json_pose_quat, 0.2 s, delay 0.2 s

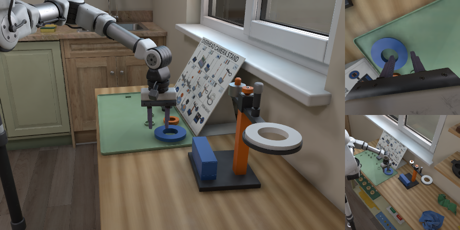R 635 179 50, 0 0 -100, -100 -5 0, 42. Base. Camera 630 -788 492, 5 92 -39, 100 -5 1
{"arm": {"position": [0.635, 0.179, 0.050], "rotation": [0.000, 0.726, -0.688, -0.001], "gripper": 0.042}, "base": [0.000, 0.000, 0.000]}

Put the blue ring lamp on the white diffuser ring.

{"arm": {"position": [0.635, 0.180, 0.024]}}
